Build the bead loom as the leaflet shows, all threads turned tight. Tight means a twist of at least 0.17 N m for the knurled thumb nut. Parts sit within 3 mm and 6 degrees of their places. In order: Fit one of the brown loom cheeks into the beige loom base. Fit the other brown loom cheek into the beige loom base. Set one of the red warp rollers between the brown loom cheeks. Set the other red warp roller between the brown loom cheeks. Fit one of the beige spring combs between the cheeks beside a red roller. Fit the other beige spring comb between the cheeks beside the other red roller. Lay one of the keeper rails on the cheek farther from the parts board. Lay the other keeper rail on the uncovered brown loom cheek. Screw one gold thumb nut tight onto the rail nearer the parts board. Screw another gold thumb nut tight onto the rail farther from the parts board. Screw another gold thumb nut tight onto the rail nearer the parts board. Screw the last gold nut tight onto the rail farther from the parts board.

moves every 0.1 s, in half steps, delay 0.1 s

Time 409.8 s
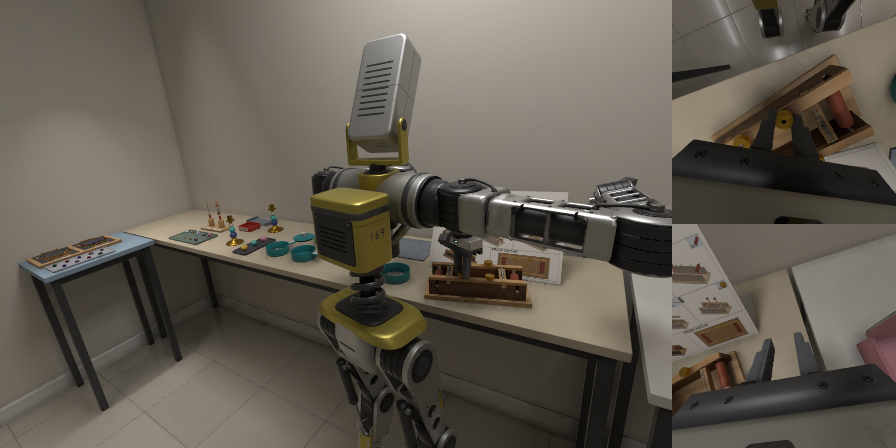C518 R661596455545570555578500437029e600554362 L579628487500600500482500598022e546558549

L500504502500612500500e503490496
L500502502502612500500
L500502502502614500500
L500502502500614500500
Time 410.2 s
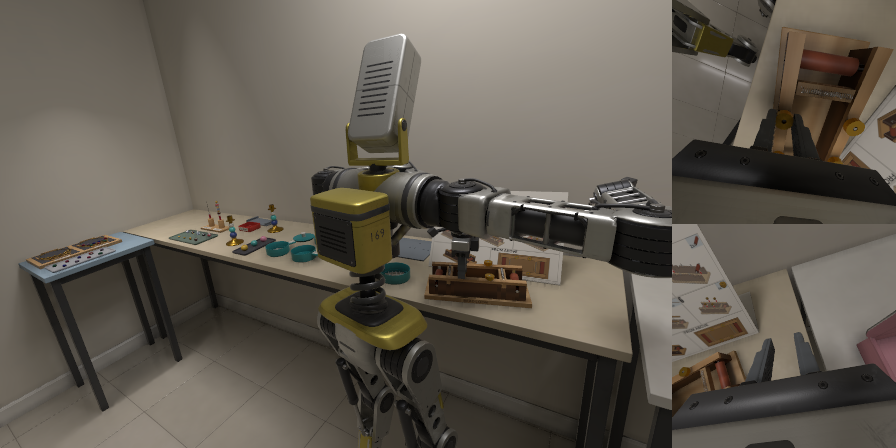C518 R661596455545570555578500437029e600554362 L579628487500600500561500579022e546556549

L500502502500614500500e503488496
L500502502502612500500
L500502502502612500500
L500502502500612500500
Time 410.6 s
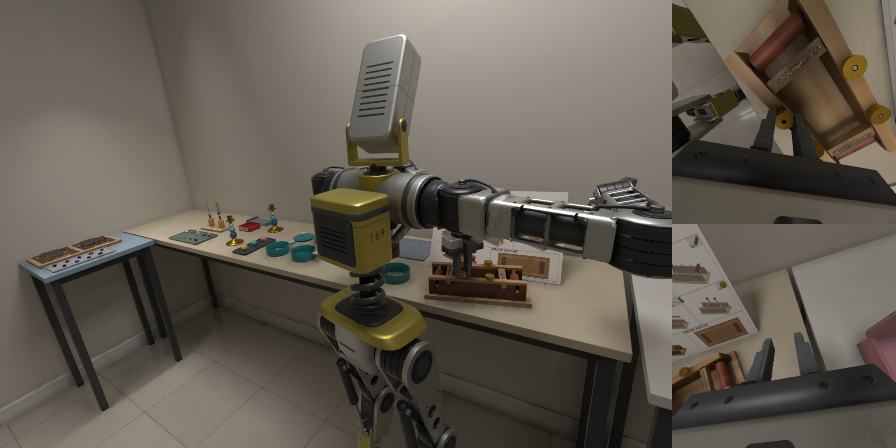C518 R661596455545570555578500437029e600555362 L579628487500600500600500507022e547555549

L500502502500612500500
L500502502502612500500e503490496
L500502502500612500500
L500502502500612500500
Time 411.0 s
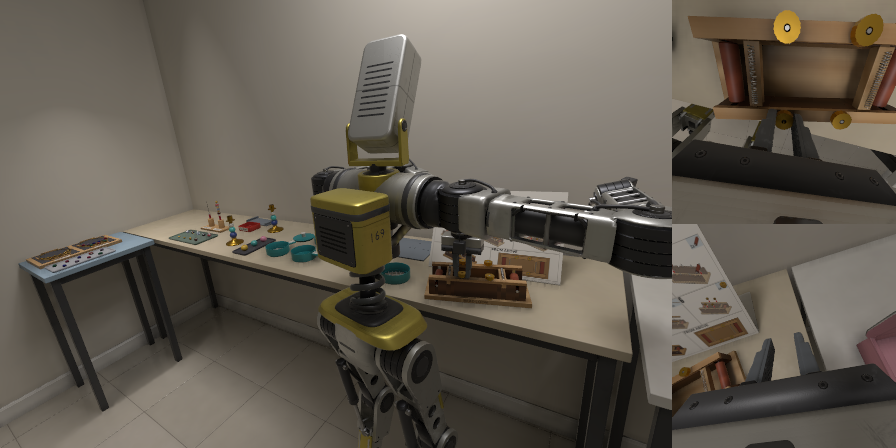C518 R661596455545570555578500437029e600554362 L579628487500600500579500439022e547554549

L500502502500612500500
L500502500500614500500e502496498
L500502500500612500500
L500502500500612500500
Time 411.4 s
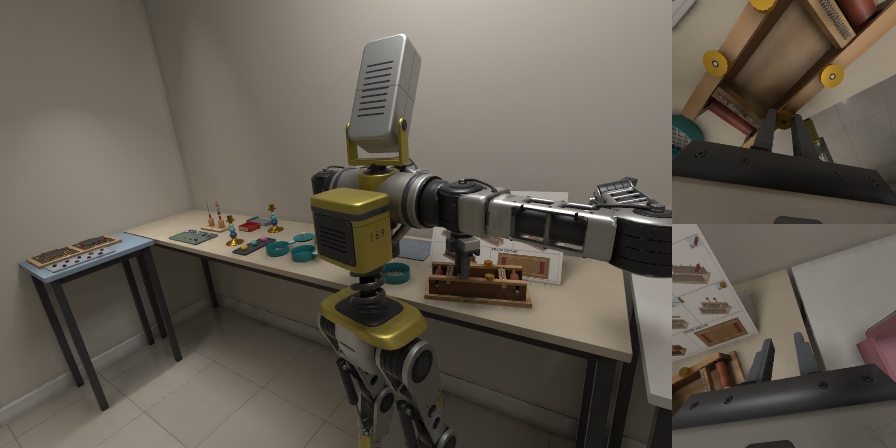C518 R661596455545570555578500437029e600554362 L579628487500600500496500400022e547553549

L500502500500612500500e500494500
L500502500500606500500
L500502500500566500500
L500502500500524500500
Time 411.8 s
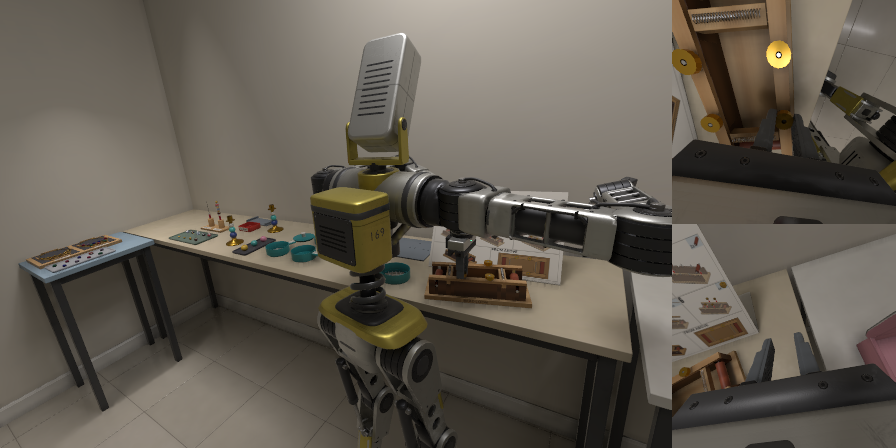C518 R661596455545570555578500437029e600554362 L579628487500600500428500431022e547552548

hold
hold
L500502500500450500511
L500502500500400500500e500502498
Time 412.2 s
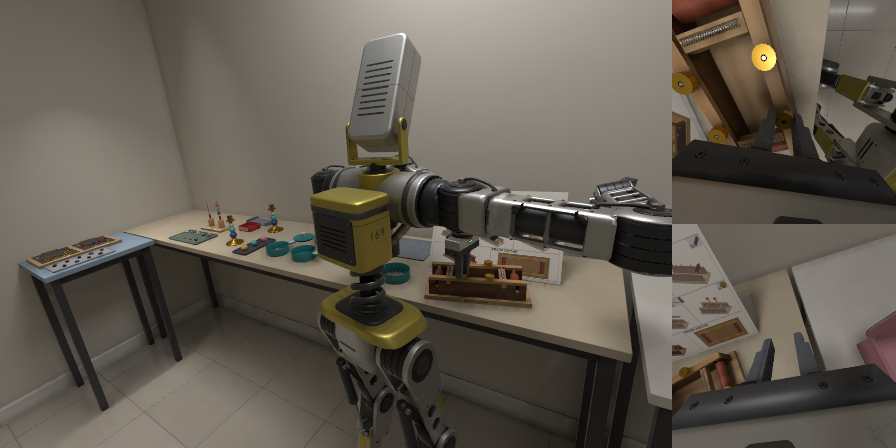C518 R661596455545570555578500437029e600554362 L579628487500600500427500431022e547553548

L500502500500380498500
L500498500500378498500
L500498500500380500500e500502500
L500500500500380500500
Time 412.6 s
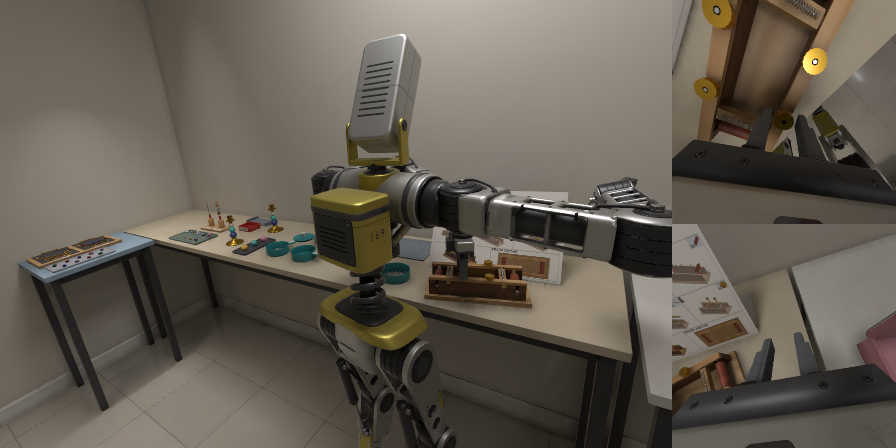C518 R661596455545570555578500437029e600554362 L579628487500600500507500400033e547553549

L500500500500380500500
L500500500500380500500e500504500
L500500500500380500500
L500500500500380500500
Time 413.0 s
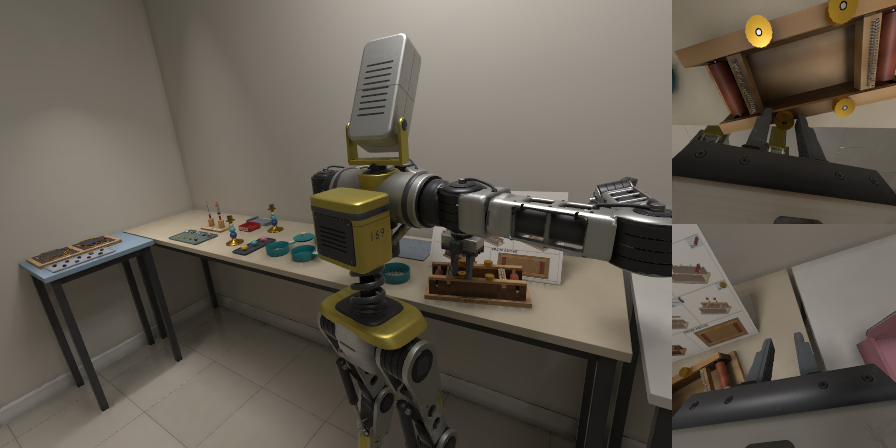C518 R661596455545570555578500437029e600554362 L579628487500600500575500434033e547554549

L500500500500380500500e500504500
L500500500500380500500
L500500500500380500500
L500500500500380500500
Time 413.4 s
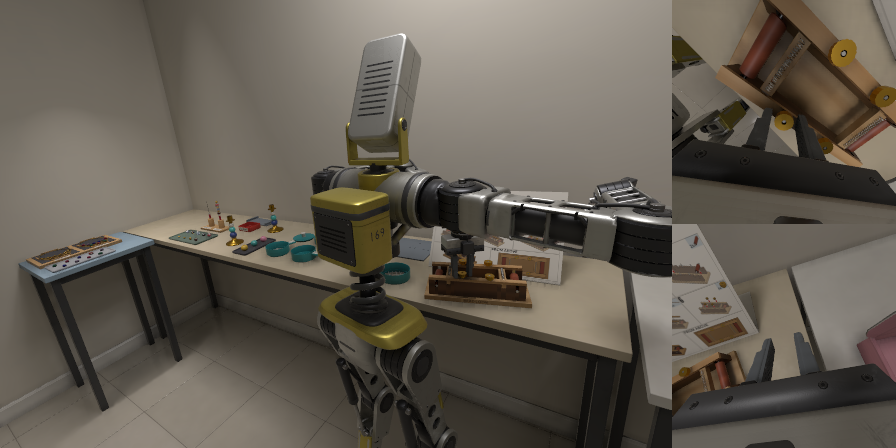C518 R661596455545570555578500437029e600554362 L579628487500600500596500529033e547556549

L500500500500380500500e500502500
L500500500500380500500
L500500500500380500500
L500500500500380500500
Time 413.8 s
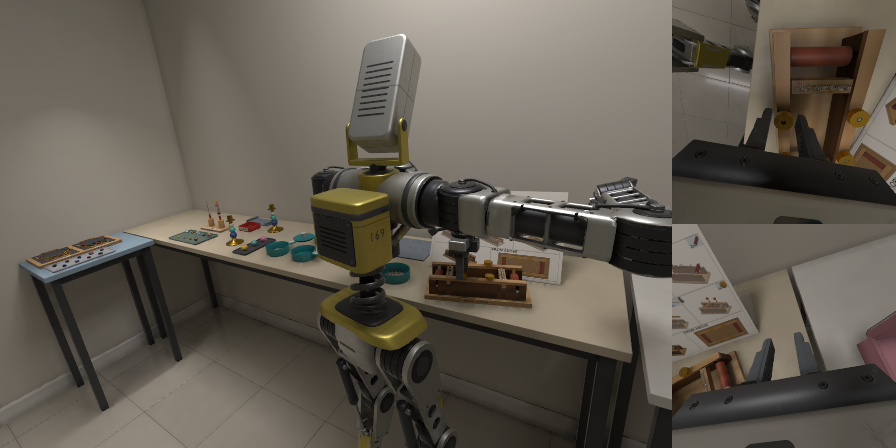C518 R661596455545570555578500437029e600554362 L579628487499600500548500588033e546556549

L500500500500380500500e500506498
L500502500500380500500
L500502500500380500500
L500500500500380500500
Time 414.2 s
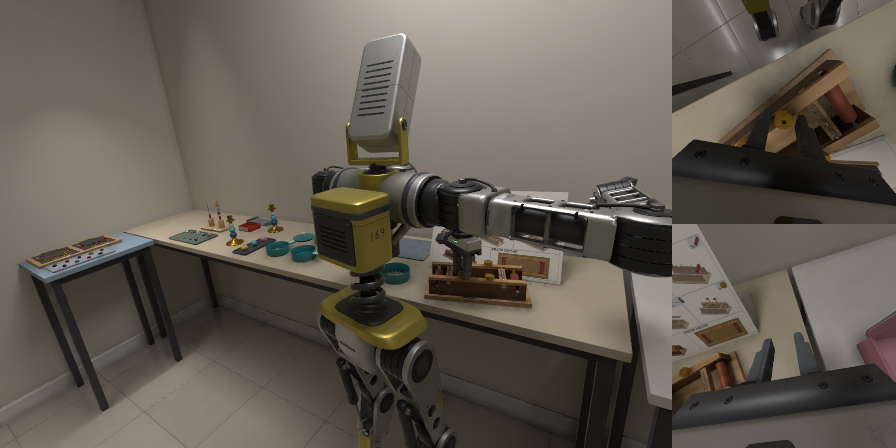C518 R661596455545570555578500437029e600554362 L579628487499600500451500587033e546559550

L500498500500380500500e497506504
L500500500500384500500
L500500500500408500500
L500500500500436500481
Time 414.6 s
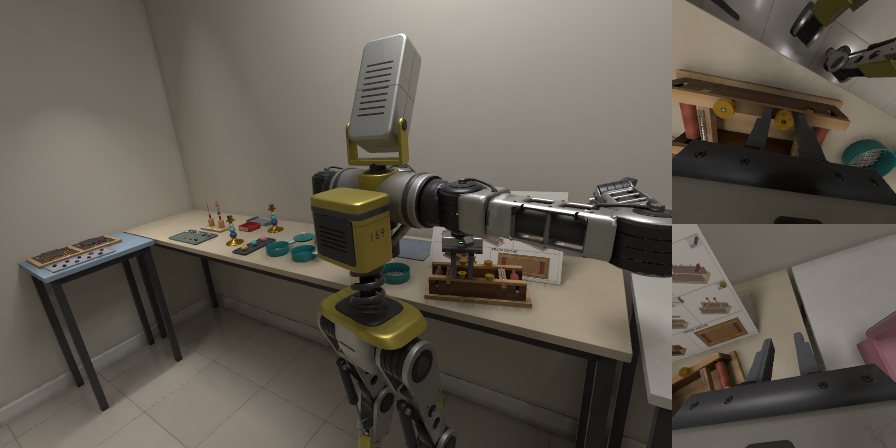C518 R661596455545570555578500437029e600554362 L579628487499600500402500519033e545562550

L500500500500466500500
hold
hold
L500500500500508498500
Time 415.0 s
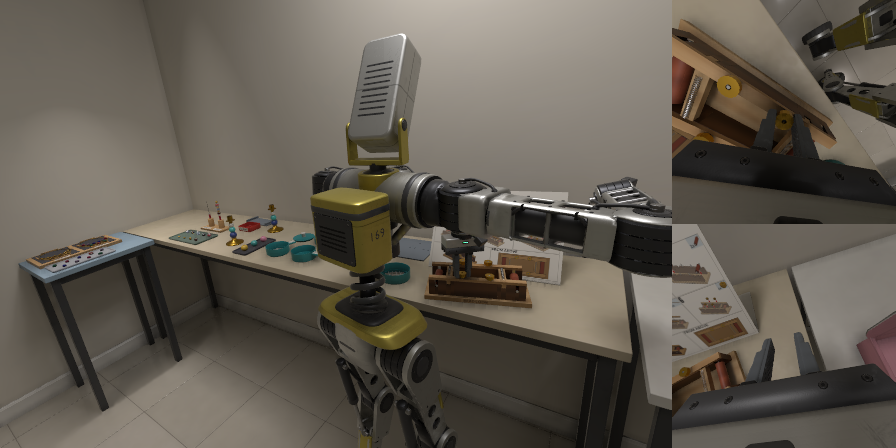C518 R661596455545570555578500437029e600554362 L579628487499600500400499498022e545562550

L500500500500548500500
L500500500500590500500e505484495
L500500500500610500500
L500500500500614500500
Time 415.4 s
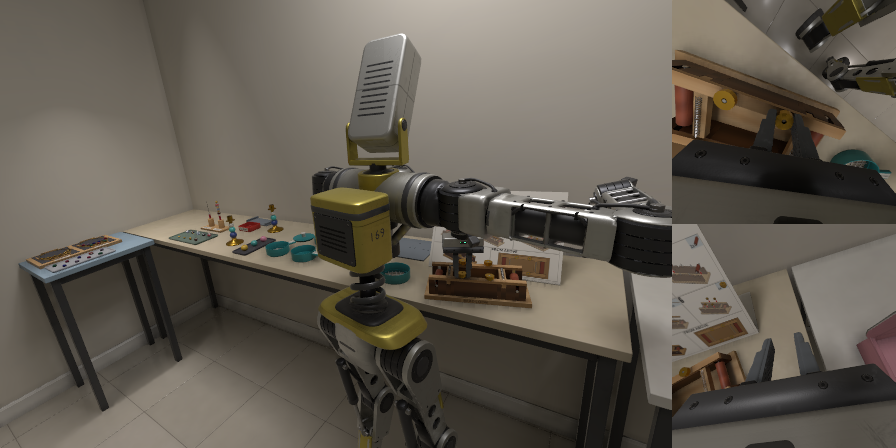C518 R661596455545570555578500437029e600554362 L579628487500600500409500542022e546560550

L498500500500616500500
L498500500500616500500e502488498
L498500500500616500500
L498500500500616500500
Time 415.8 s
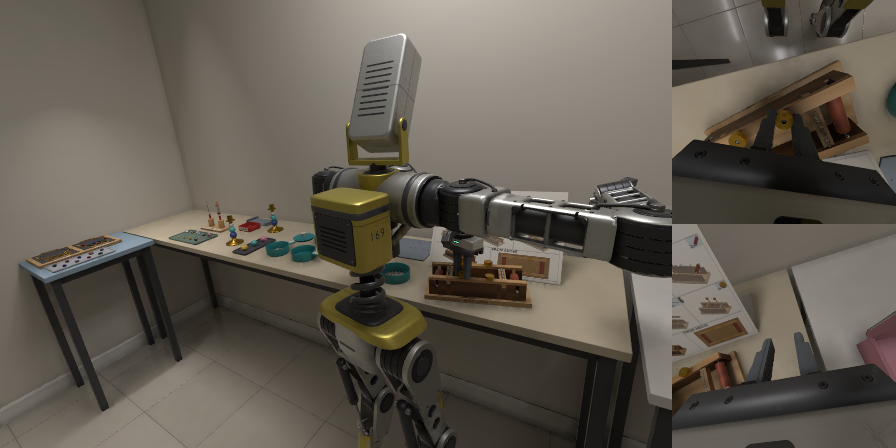C518 R661596455545570555578500437029e600554362 L579628487500600500462500593022e546559550

L498500500500614500500
L498500502500614500500e503488496
L498500502500616500500
L498500502500616500500
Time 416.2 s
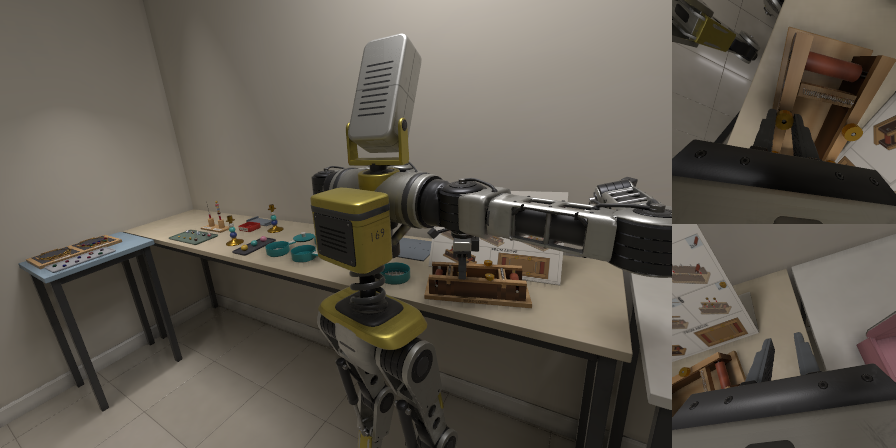C518 R661596455545570555578500437029e600554362 L579628487500600500555500584022e547556549

L500500502500614500500
L500500502500614500500e503488496
L500502502500616500500
L500502502500616500500
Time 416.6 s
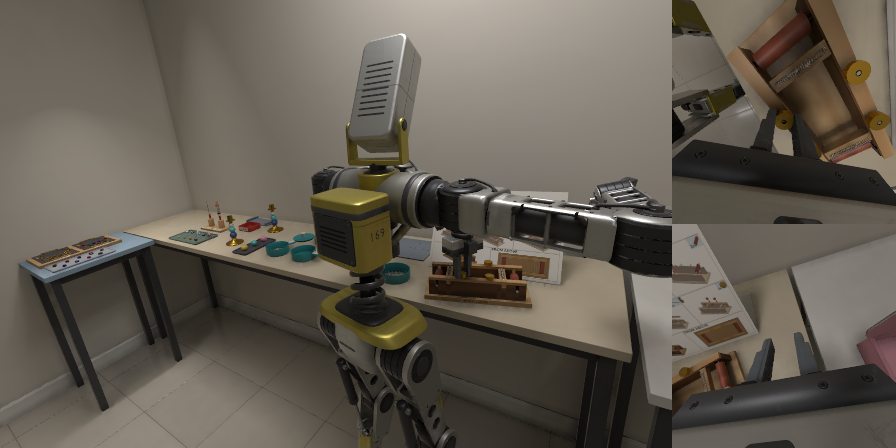C518 R661596455545570555578500437029e600554362 L579628487500600500597500524022e547555549

L500502502500614500500
L500502502500614500500
L500502502500616500500e502490498
L500502502500616500500
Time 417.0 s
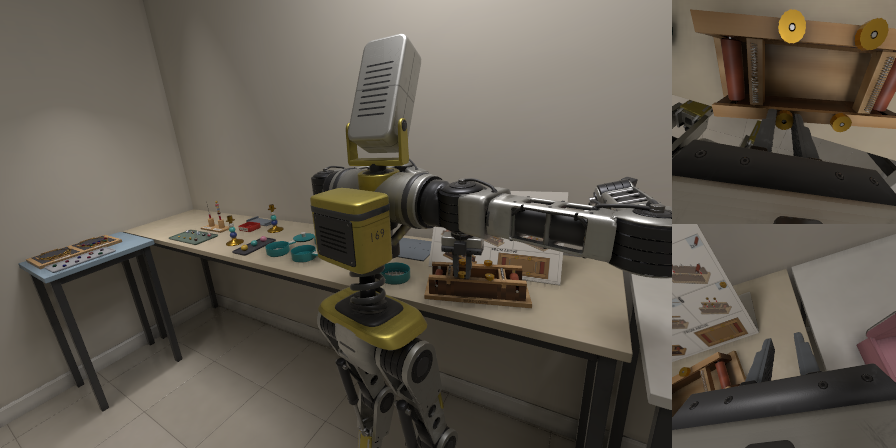C518 R661596455545570555578500437029e600554362 L579628487500600500582500442022e547555549

L500502502500614500500
L500502502500614500500
L502502500500616500500
L502502500500616500500e500492500
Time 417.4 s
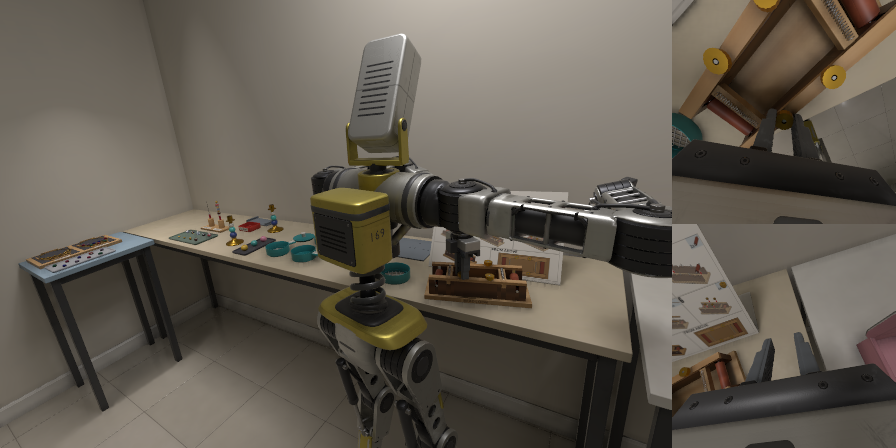C518 R661596455545570555578500437029e600554362 L579628487500600500509500400022e547553549

L500502500500614500500
L500502500500606500500
L500502500500568500500
hold
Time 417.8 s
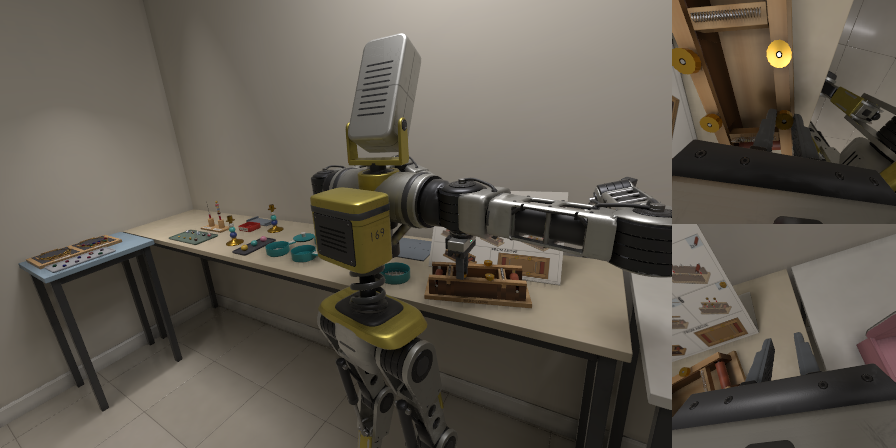C518 R661596455545570555578500437029e600554362 L579628487500600500428500431022e547553548

L500502500500504500500
hold
hold
L500502500500450500511
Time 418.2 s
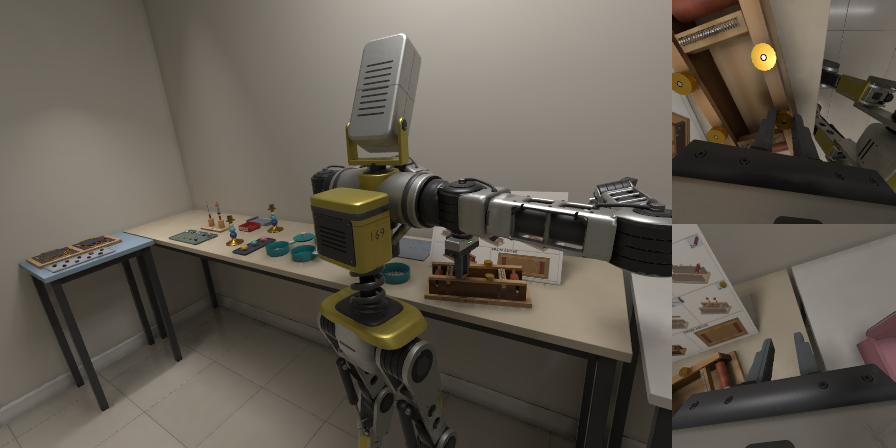C518 R661596455545570555578500437029e600554362 L579628487500600500424500435022e547553548

L500500500500400500500e500502500
L502500500500380500500
L500500500500380500500e498496500
L500500500500380500500
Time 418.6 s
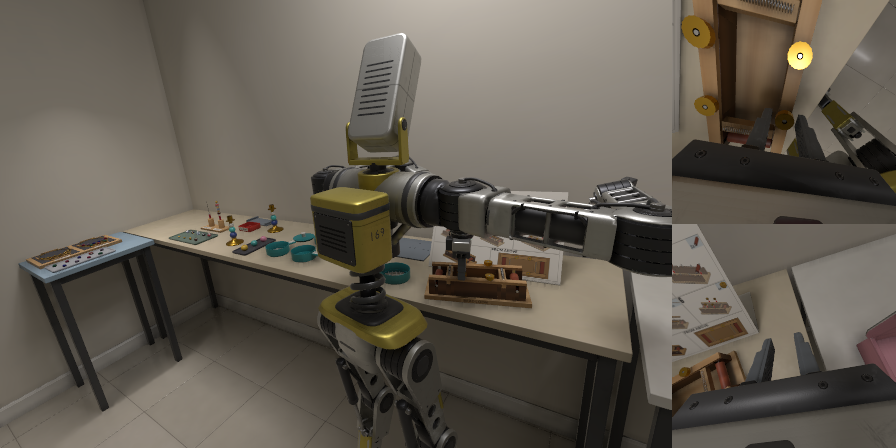C518 R661596455545570555578500437029e600554362 L579628487500600500473500404033e547553548

L500498498500380498500
L500500500500380498500
L500500500500380500500e500506500
L500500500500380500500
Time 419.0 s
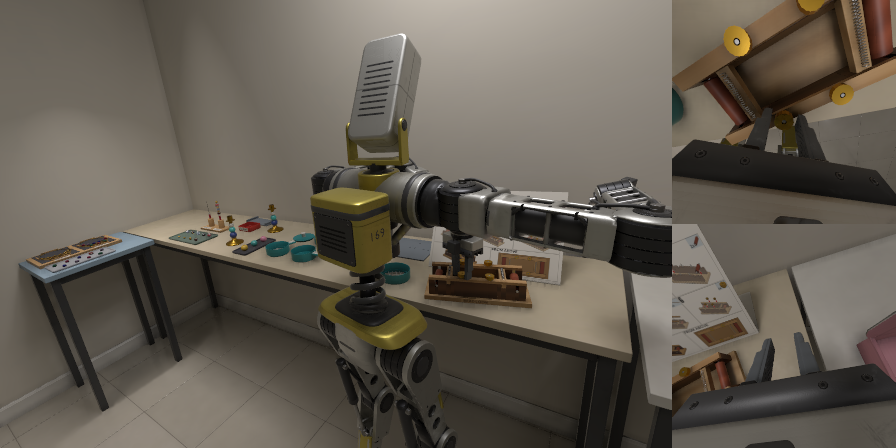C518 R661596455545570555578500437029e600554362 L579628487501600500558500419033e547554549

L500500500500380500500
L500500500500380500500e500502500
L500500500500380500500
L500500500500380500500
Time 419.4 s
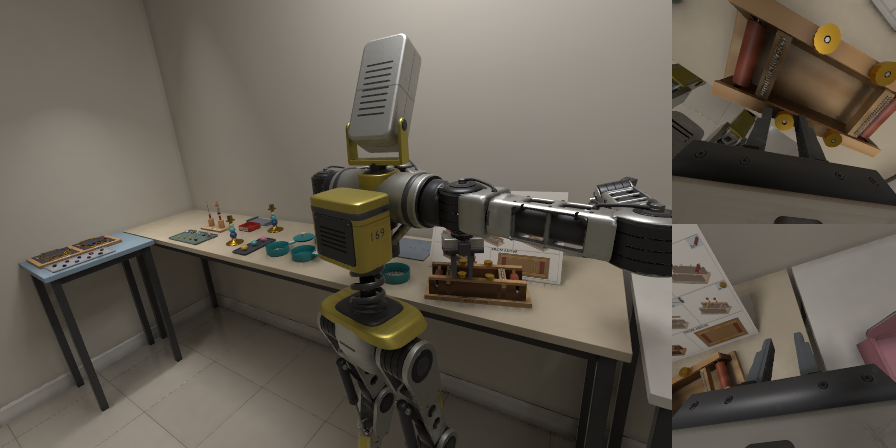C518 R661596455545570555578500437029e600554362 L579628487500600501600500506033e547555549

L500500500500380500500e500504500
L500500500500380500500
L500500500500380500500
L500500500500380500500
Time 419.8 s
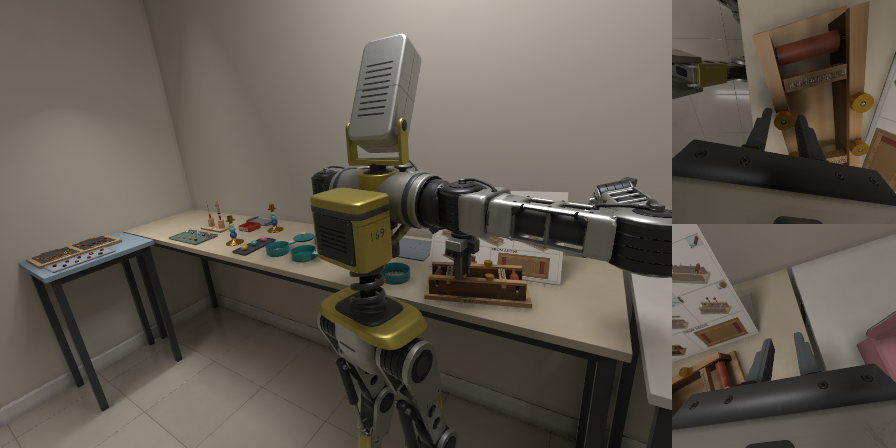C518 R661596455545570555578500437029e600554362 L579628487499600501557500582033e547557549

L500500500500380500500e497506504
L500500500500380500500
L500500500500380500500
L500500500500380500500e497508504
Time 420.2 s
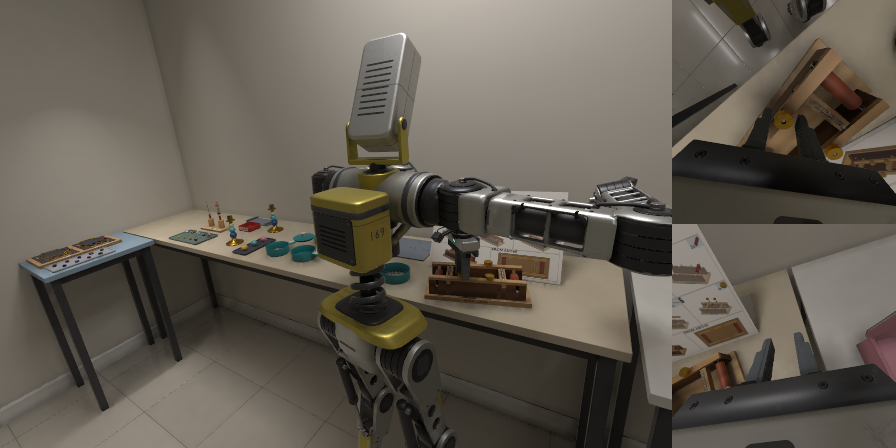C518 R661596455545570555578500437029e600554362 L579628487499600500472500596033e546559549

L500500500500380498500
L500498500500380498500
L500498500500384500500e497508504
L500500500500406500500
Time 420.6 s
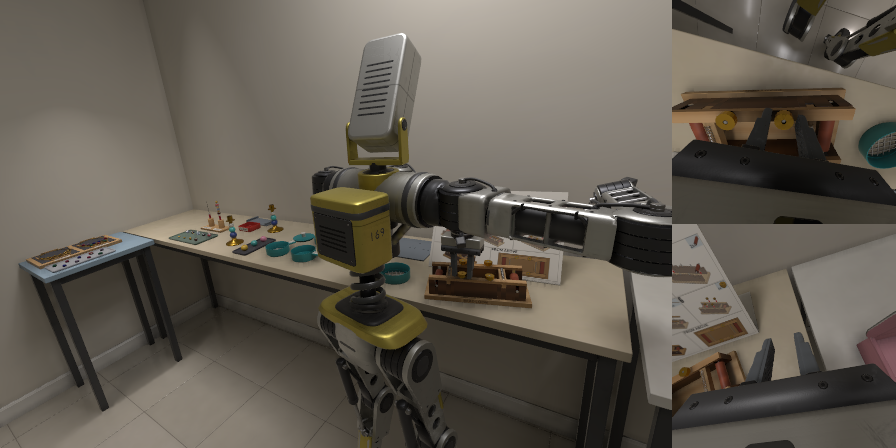C518 R661596455545570555578500437029e600554362 L579628487500600500407500538033e546561550

L500502500500436500481
L498500498500466500500
L500500500
hold
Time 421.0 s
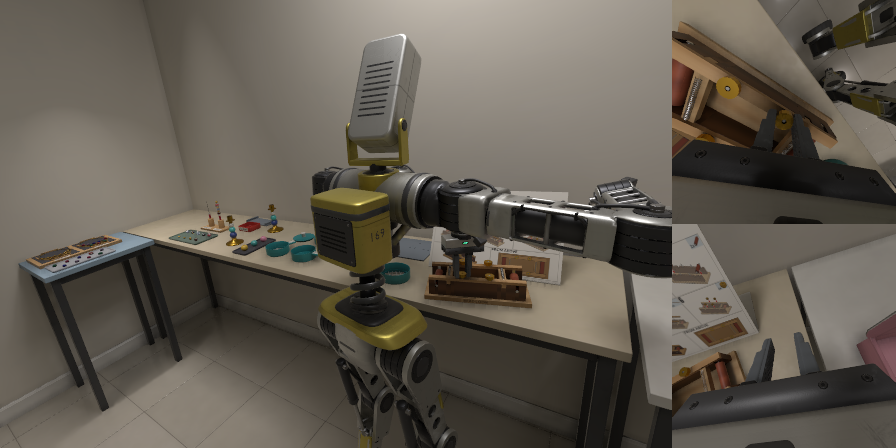C518 R661596455545570555578500437029e600554362 L579628487500600500400500498022e545562550

L500500500500510500500
L500500500500548500500
L500500500500590500490e502486498
L500500500500612500500
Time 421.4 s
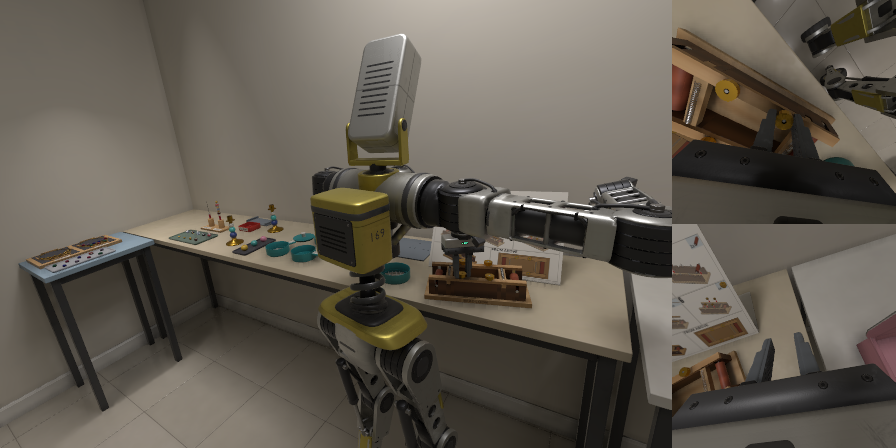C518 R661596455545570555578500437029e600554362 L579628487500600500402500522022e546561550

L500500500500614500500
L500500500500614500500
L498500500500616500500e502488498
L498500500500616500500
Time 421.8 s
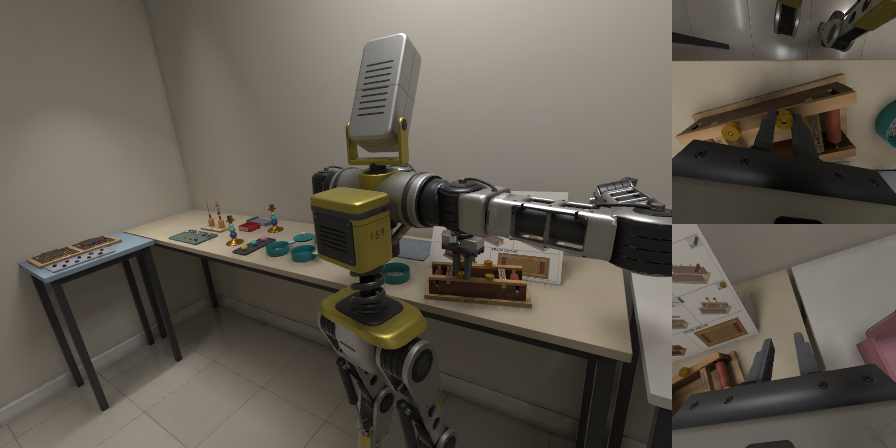C518 R661596455545570555578500437029e600554362 L579628487500600500452500588022e546558549

L498500500500614500500
L498500500500614500500
L500500502500616500500e503488496
L500500502500616500500
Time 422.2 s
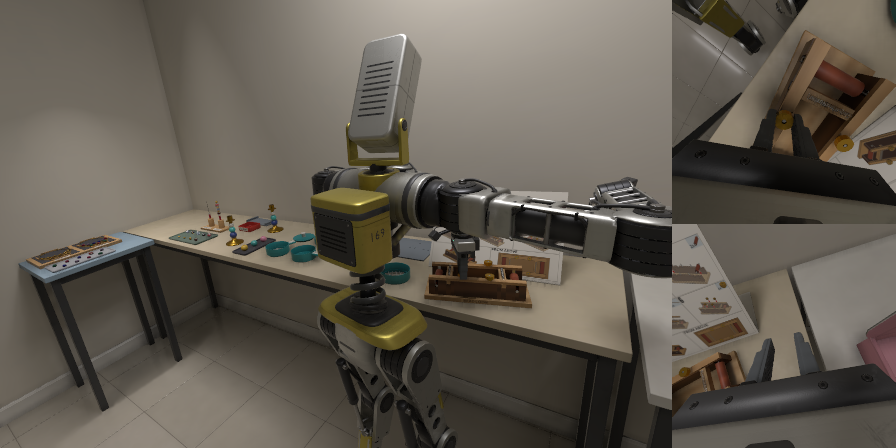C518 R661596455545570555578500437029e600554362 L579628487500600500525500597022e546558549

L500500502500614500500
L500500502502614500500
L500500502502616500500e503490496
L500500502500616500500
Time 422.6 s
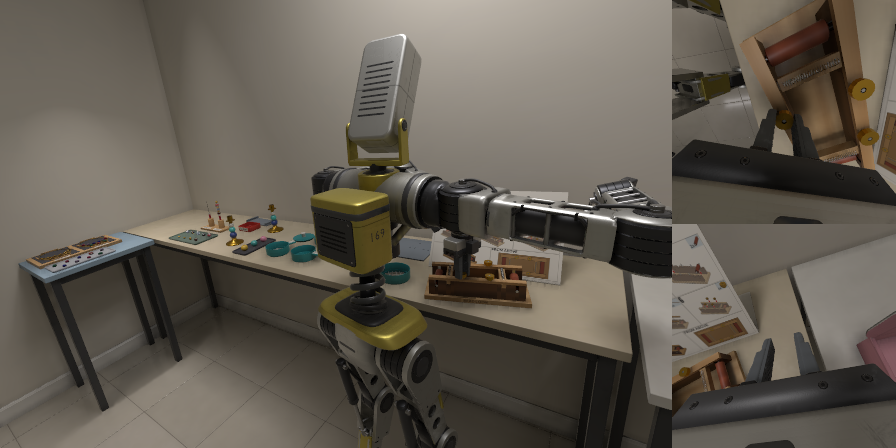C518 R661596455545570555578500437029e600554362 L579628487500600500594500534022e547555549

L500500502500614500500
L500500502502614500500
L500500502502616500500e503490496
L500500502500616500500
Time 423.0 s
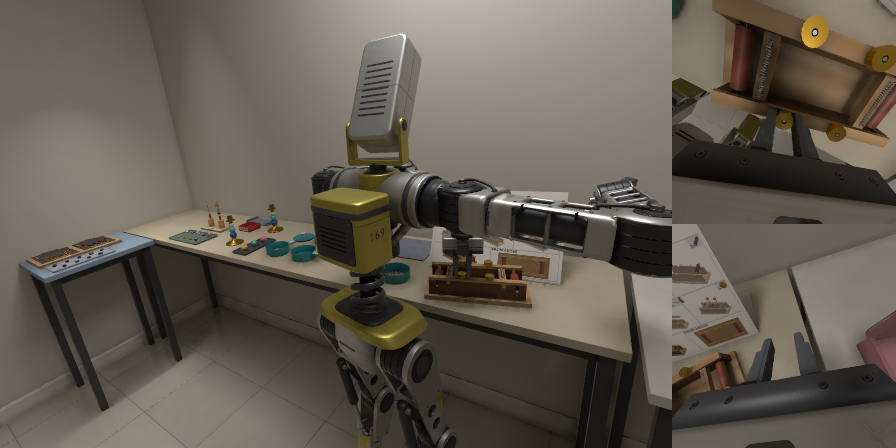C518 R661596455545570555578500437029e600554362 L579628487500600500587500451022e547554549

L500500502500616500500
L500500502500614500500e500490498
L500500502500614500500
L500500500500616500500
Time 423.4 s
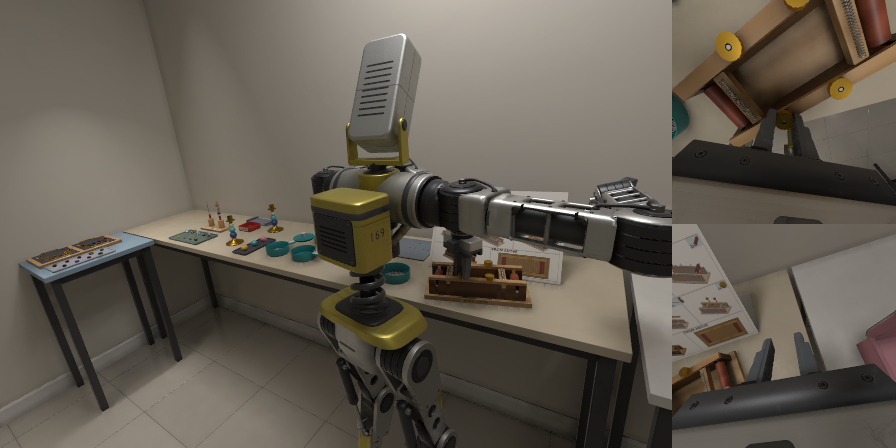C518 R661596455545570555578500437029e600554362 L579628487500600500520500402022e547553548

L500500500500616500500
L500500500500614500500
L500500500500606500500e500494500
L500500500500568500500
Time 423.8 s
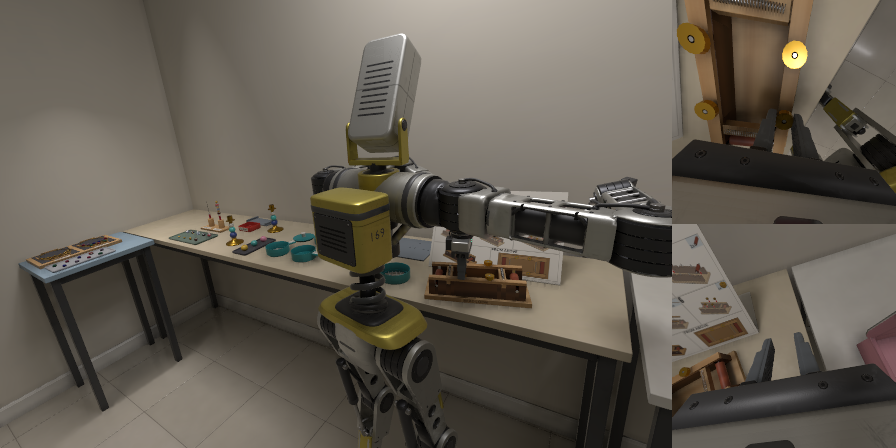C518 R661596455545570555578500437029e600554362 L579628487500600500440500420022e547553548

L500500500500526500500
hold
hold
L500500500500450500511
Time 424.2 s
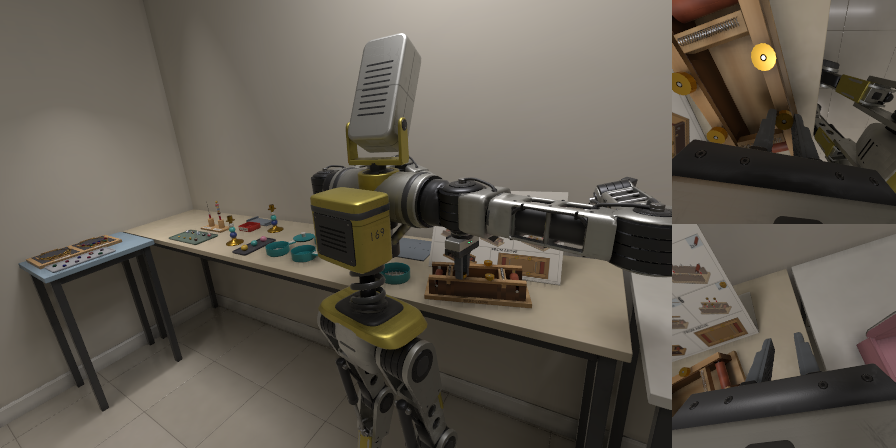C518 R661596455545570555578500437029e600554362 L579628487500600500424500435022e547552548

L500500500500400500500
L500500500500380500500e500500498
L500500500500380500500
L500500500500380500500
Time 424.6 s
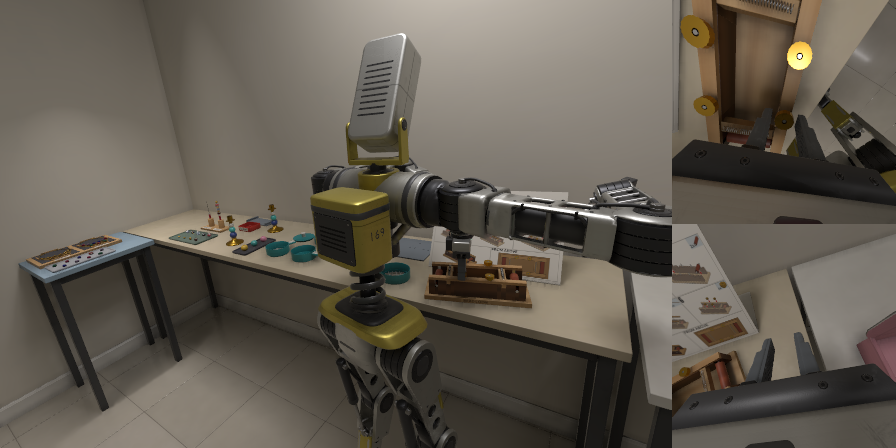C518 R661596455545570555578500437029e600554362 L579628487500600500484500401033e547553548

L500500500500380500500
L500500500500380500500e502500498
L500500500502380500500
L500500500502380500500
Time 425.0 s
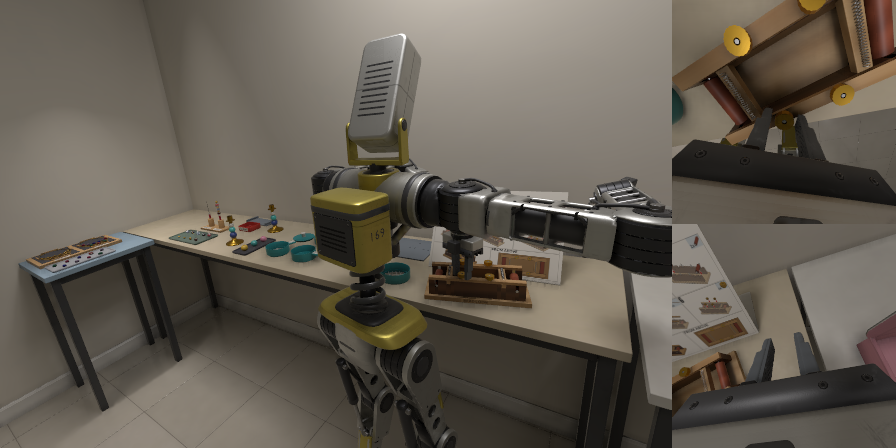C518 R661596455545570555578500437029e600554362 L579628487500600500559500419033e547554549

L500500500500380500500
L500500500500380500500e500504500
L500500500500380500500
L500498500500380498500
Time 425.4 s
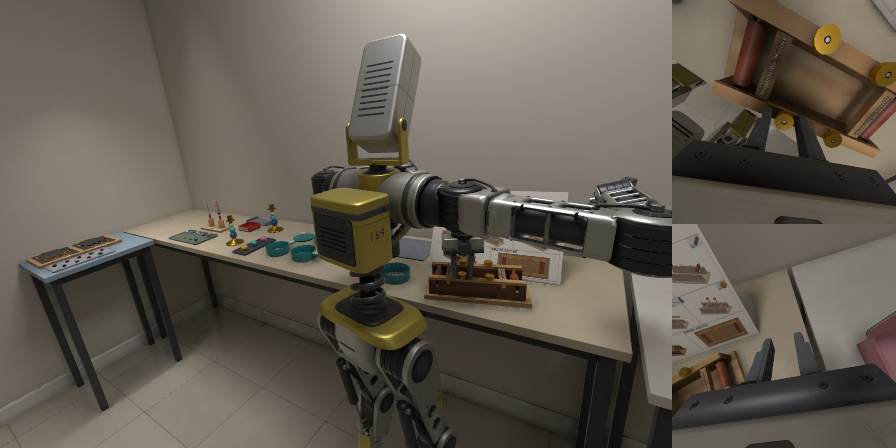C518 R661596455545570555578500437029e600554362 L579628487499600500600501495033e547555549

L500500500500380500500
L500500500500380500500e500502500
L500500500500380500500
L500500500500380500500
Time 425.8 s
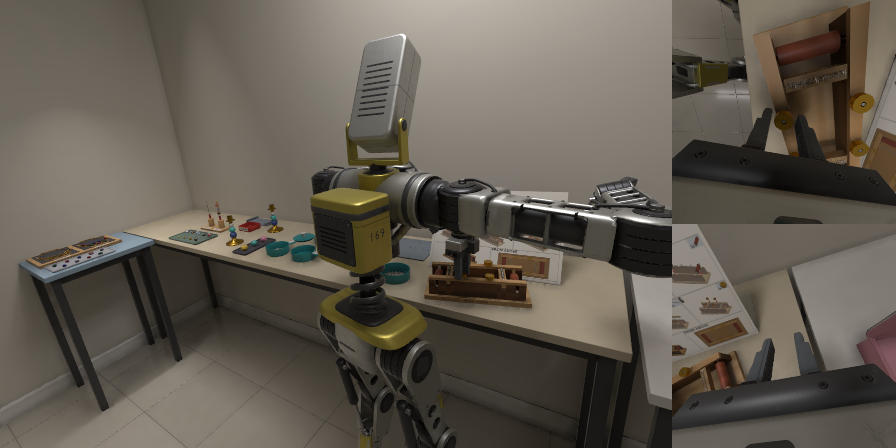C518 R661596455545570555578500437029e600554362 L579628487500600500557500582033e547556549

L500500500500380500500
L500500500500380500500e500502500
L500500500500380500500
L500500500500380500500
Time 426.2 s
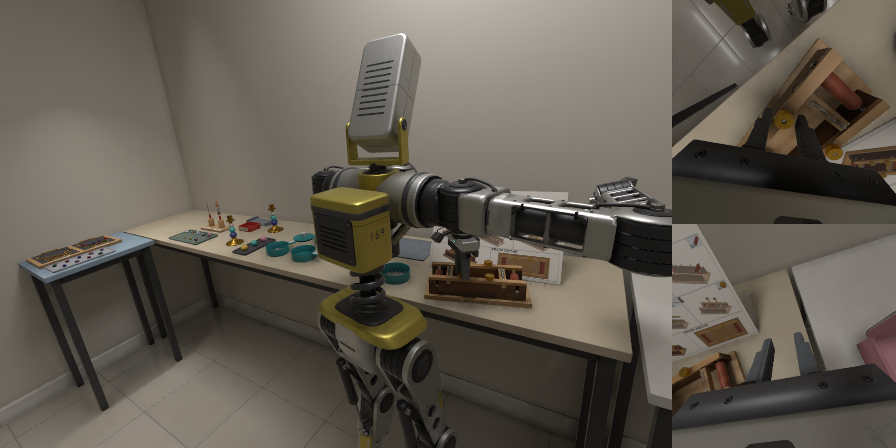C518 R661596455545570555578500437029e600554362 L579628487499600500471500596033e546558549

L500498500500380500500
L500500500500380500500
L500500500500384500500e497504504
L500500500500408500500
